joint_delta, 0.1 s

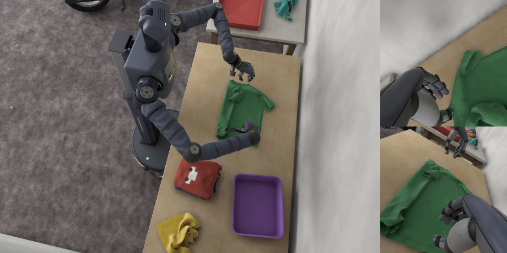R joints 75 38 -90 73 121 -63 -60, 548 -133 893, -17 5 -98, 7 100 4, 26, tips 15 26 124, 21 67 125, 4 68 125, -13 68 122, -28 70 109. L joints 64 54 -84 122 30 -79 84, 505 209 903, 4 1 -100, -98 -18 -4, 25, tips 15 -27 124, 21 -66 125, 4 -67 125, -12 -67 121, -28 -69 109. Torso joints 718. Base. Camera 469 -887 2382, -13 43 -89, 97 24 -2

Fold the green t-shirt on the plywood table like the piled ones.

R501506497515493507509491t500505500i500495500m500495500r500495500l500495500 L499497501499504502498502t500501500i500499500m500499500r499500501l500499500 B500500500
